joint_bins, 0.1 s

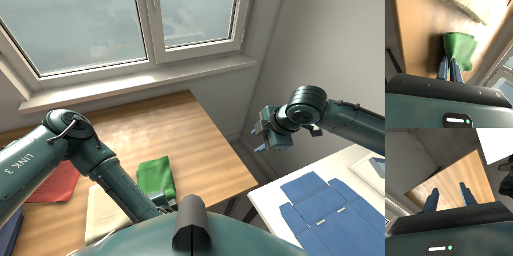R joints 57 56 -62 122 60 -84 -32, 446 -205 948, 34 11 -93, -94 -2 -34, 50. L joints 73 9 -134 121 27 -103 65, 324 109 796, 66 27 -71, 65 28 71, 8. Torso joints 421. Base. Head 0 46. Camera 110 0 1350, 70 0 -72, 0 -100 0

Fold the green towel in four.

128 128 128 128 128 128 128 116 126 126 127 127 127 126 129 10 128 128 128 128 128 128
